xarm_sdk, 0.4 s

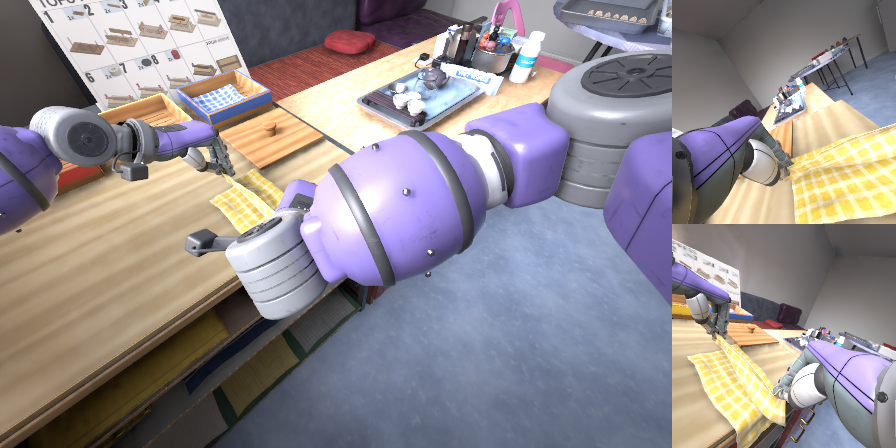R 498 67 75, 35 17 -92, 91 -29 29, 0, tips 14 50 122, 22 52 126, 3 53 129, -12 47 122. L 629 213 74, 21 -24 -95, -80 52 -30, 0, tips 14 -49 122, 23 -53 126, 3 -49 127, -13 -47 122. Base. Head 0 50. Camera 197 0 435, 64 0 -77, 0 -100 0
right.set_servo_cartesian([498.3, 66.9, 74.8, 162.3, -15.1, 77.1])
right.set_gripper_position(0)
right.move_thumb(13.5, 50.5, 121.6)
right.move_index(22.3, 51.7, 126.1)
right.move_middle(3.4, 53.3, 128.5)
right.move_ring(-12.1, 47.3, 121.6)
left.set_servo_cartesian([628.7, 213.0, 74.4, -162.3, -4.6, -124.7])
left.set_gripper_position(0)
left.move_thumb(14.0, -48.8, 122.3)
left.move_index(22.6, -52.7, 126.4)
left.move_middle(2.5, -49.2, 126.9)
left.move_ring(-12.8, -46.6, 121.8)
base.move(0.0, 0.0, 0.0)
head.move(0.1, 50.0)

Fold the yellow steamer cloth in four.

right.set_servo_cartesian([490.1, 75.7, 48.1, 158.7, -15.2, 77.2])
right.move_thumb(20.6, 82.9, 100.4)
right.move_index(18.2, 24.4, 111.1)
right.move_middle(4.8, 35.3, 117.4)
left.set_servo_cartesian([617.9, 223.7, 47.8, -158.6, -4.7, -125.0])
left.move_thumb(20.8, -83.9, 99.2)
left.move_index(18.1, -23.9, 110.7)
left.move_middle(5.4, -34.7, 117.5)
base.move(0.1, -0.1, 0.0)
head.move(0.0, 50.0)
